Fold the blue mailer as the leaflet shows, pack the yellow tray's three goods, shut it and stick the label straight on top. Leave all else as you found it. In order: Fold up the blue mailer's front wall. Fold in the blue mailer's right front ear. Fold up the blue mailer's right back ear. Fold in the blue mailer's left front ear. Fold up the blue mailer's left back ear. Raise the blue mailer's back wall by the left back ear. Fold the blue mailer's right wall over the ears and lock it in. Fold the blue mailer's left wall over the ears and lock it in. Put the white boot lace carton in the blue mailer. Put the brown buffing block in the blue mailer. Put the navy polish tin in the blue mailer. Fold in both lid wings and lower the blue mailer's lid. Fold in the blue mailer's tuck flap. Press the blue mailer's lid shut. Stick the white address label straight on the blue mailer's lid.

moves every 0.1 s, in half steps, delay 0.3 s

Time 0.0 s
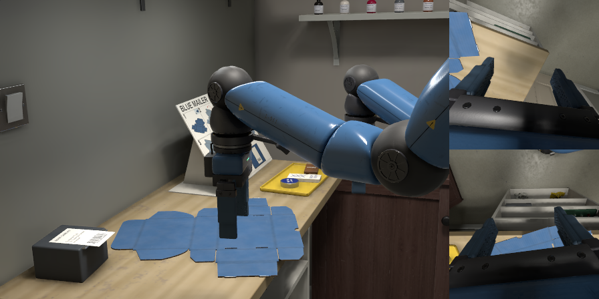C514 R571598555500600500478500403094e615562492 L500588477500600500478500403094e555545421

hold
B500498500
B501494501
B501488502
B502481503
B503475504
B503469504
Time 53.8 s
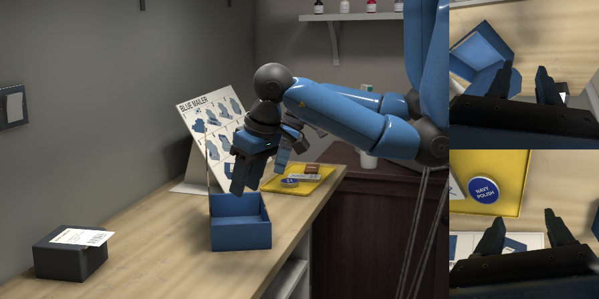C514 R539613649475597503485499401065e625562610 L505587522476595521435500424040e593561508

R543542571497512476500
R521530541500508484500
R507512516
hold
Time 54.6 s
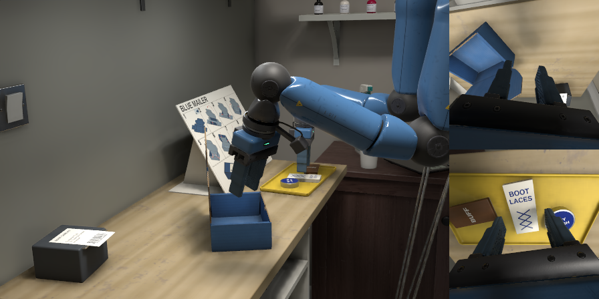C514 R557621672497600501472500404065e616562615 L505588522477595520435500424040e593561508

R503498499 L504498500
R504498500 L505498498
hold
hold
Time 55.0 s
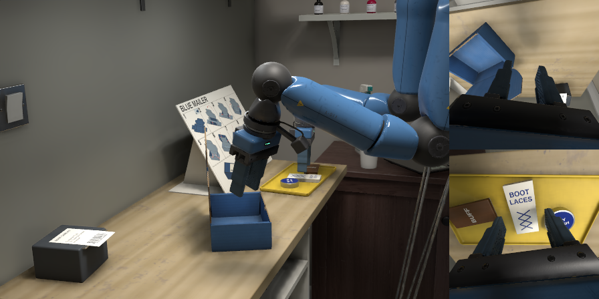C514 R557621672497600501472500404065e616562615 L506587522477595520435500424040e594561508

hold
R500500500
R500512500
R502538501
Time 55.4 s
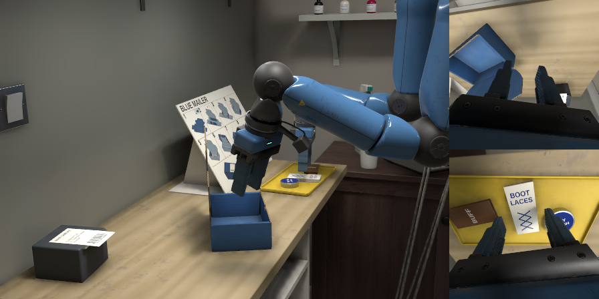C514 R558621672497600501472500404065e617562615 L506587522477595520435500424040e594561508

R502550501
R500538500
R500520500
hold
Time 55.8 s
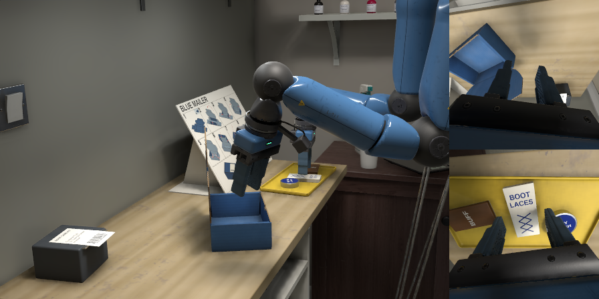C514 R558627672497600501472500404065e616562615 L506587522477595520435500424040e594561508

hold
R500498500500500500496
hold
R500500500
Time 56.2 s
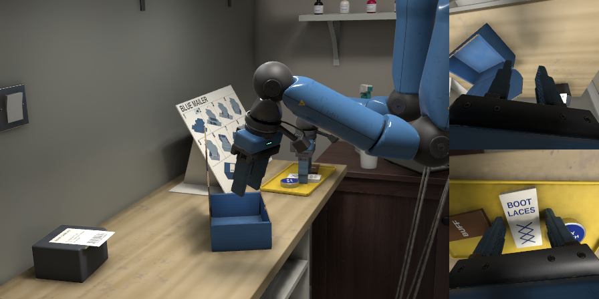C514 R558630672497600501472500404065e616562615 L506587522477595520435500424040e594561508

hold
R500500500500500500496
hold
R500500500500500500496
hold
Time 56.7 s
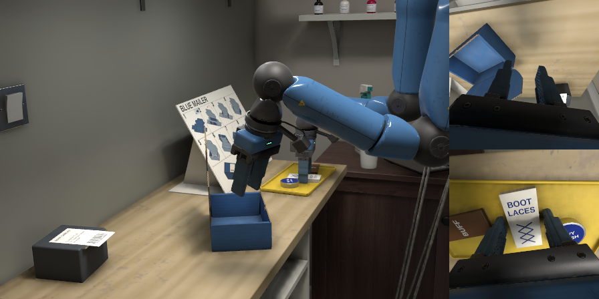C514 R558630672497600501472500404057e616562615 L506587522477595520435500424040e594561508

R500500500500500500496
hold
R500498500500500500495
hold
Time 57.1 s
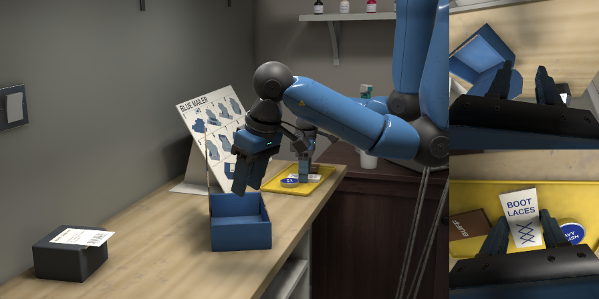C514 R558630672497600501472500404049e616562616 L506587522477595520435500424040e594561508

hold
hold
R502478501
R500450496
R498422471499496502500
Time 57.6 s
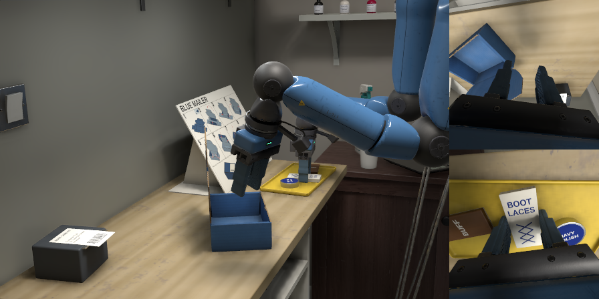C514 R558630672497600501472500404047e616562616 L506587522477595520435500424040e594561508

R491410442499492502500
R465432419499492502500
R437464406499492502500
R423486403499492502500
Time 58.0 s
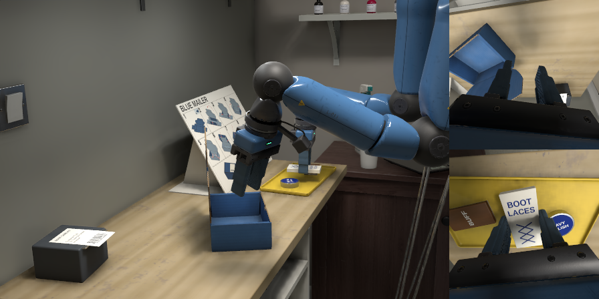C514 R557617668496600501474500403047e619562613 L506587522477595520435500424040e594561508

R416494404499492502500
R414498403499492502500
R414498403498492504500
R415496401498490504500
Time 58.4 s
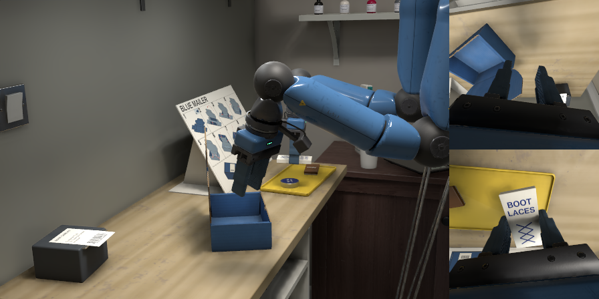C514 R541609645495600501481500402047e617562615 L506587522477595520435500424040e594561508

R414496398498490504500
R415496401498492504500
R419498398498492504500
R437498390498492504500
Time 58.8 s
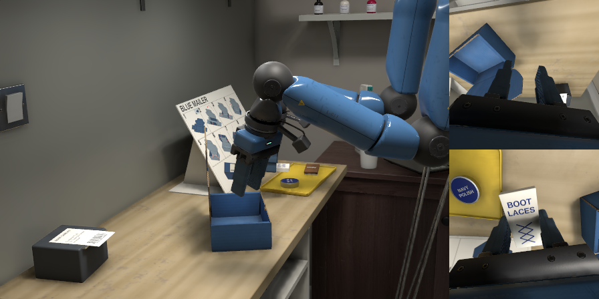C514 R524609627493600501487500401047e605561616 L506587522477595520435500424040e594561508

R461498380500492504500
R481500373500492504500
R493500371499492502500
R500500370499492502500
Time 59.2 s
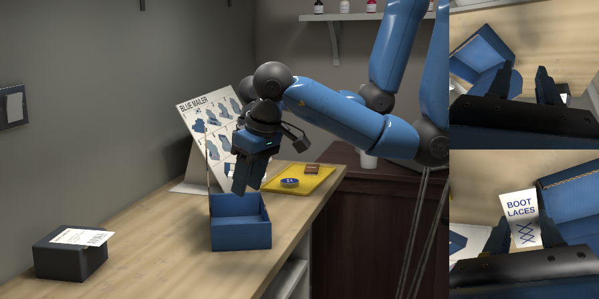C514 R508608601491600501494500400047e592559611 L506587522477595520435500424040e594561508

R500502372498490504500
R491512383498490504500
R485518403499492502500
R490512444
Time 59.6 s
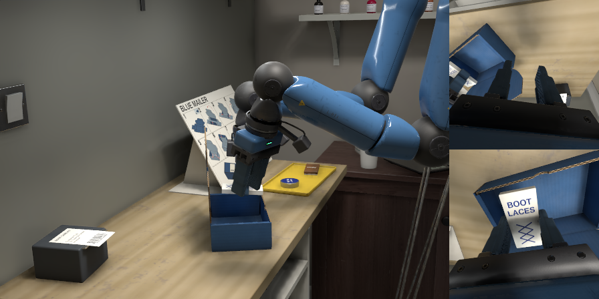C514 R507608576489599501499500400047e587556602 L506587522477595520435500424040e594561508

R496504482
hold
hold
L502498501
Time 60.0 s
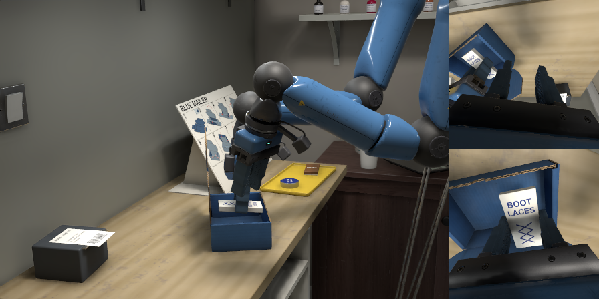C514 R504611560488599500504501400047e582553596 L506587522477595520435500424040e594561508

hold
R496518498499500497500
R491548500499500493500
R491570500500500491500
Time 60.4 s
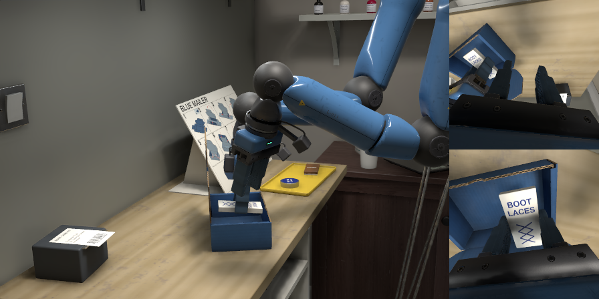C514 R504611560488599499504500400047e582554597 L506587522477595520435500424040e594561508

R496576500501500489500
R499562502500500491500
R500536500
R502516501500500500508
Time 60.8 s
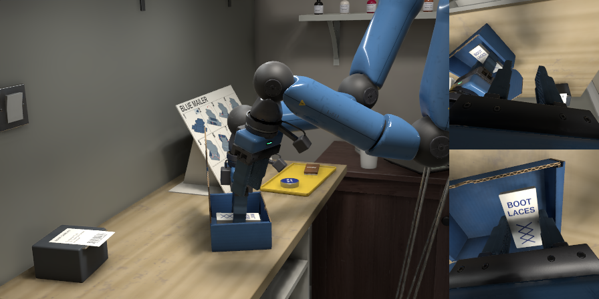C514 R503623560494600500504500400047e576550594 L506587522477595520435500424040e594561508

hold
hold
R500500500
hold
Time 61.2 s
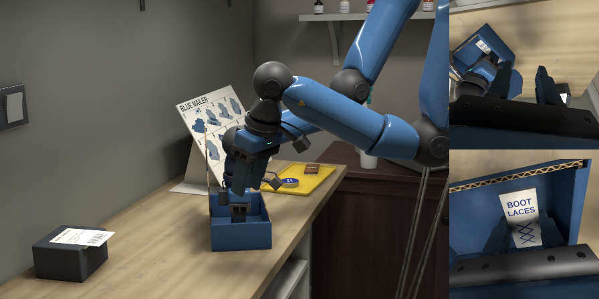C514 R503630560497600500504500400047e574548593 L506587522477595520435500424040e594561508

hold
hold
hold
R500486500
